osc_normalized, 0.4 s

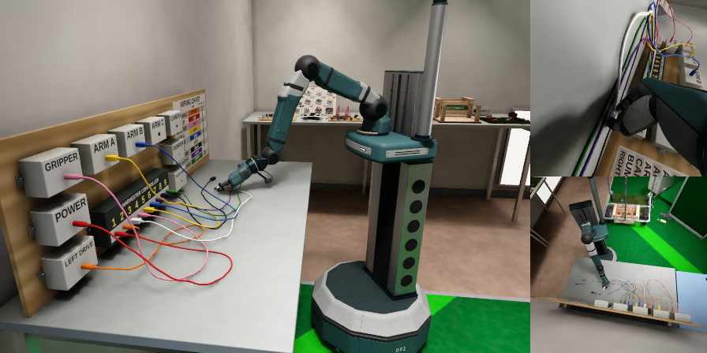R 709 6 11, 66 -53 -53, 63 78 0, 3, tips 15 33 124, 16 59 125, 7 44 69. Base. Camera 871 1351 491, -23 -92 -31, -97 25 -1

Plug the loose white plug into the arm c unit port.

[0.000, 0.000, 0.012, 0.000, 0.000, 0.000, 1.00, 0.000, 0.000, 0.000, 0.000, 0.000, 0.000, 0.001, 0.001, -0.028, 0.000, 0.000, 0.000]
